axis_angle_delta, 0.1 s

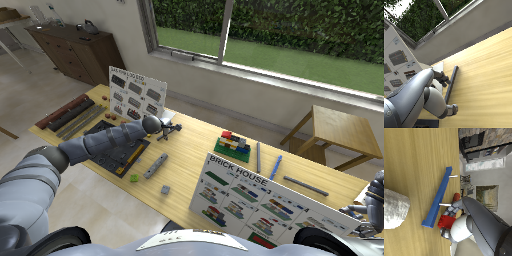R 172 -604 21, -2 64 -77, -100 -3 0, 27, tips 15 25 124, 24 66 125, 7 67 125, -10 40 64, -21 39 58. L 564 131 78, 0 0 -100, -99 11 0, 54, tips 15 -12 124, 24 -81 126, 6 -81 125, -10 -40 66, -21 -39 60. Base. Head 0 52. Camera 126 0 676, 62 0 -78, 0 -100 0

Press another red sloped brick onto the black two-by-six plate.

right gripper: 1.1; thumb: 0.2 2.3 -0.7; index: -0.1 -1.2 -0.4; middle: -0.1 -1.0 -0.4; ring: 0.0 0.0 -0.3; little: 0.1 0.0 -0.3
left gripper: 5.4; thumb: 0.0 0.0 0.0; index: 0.0 -0.1 0.0; middle: 0.0 0.0 0.0; ring: 0.0 0.0 -0.1; little: 0.1 -0.1 0.0
base: 0.0 0.0 0.0
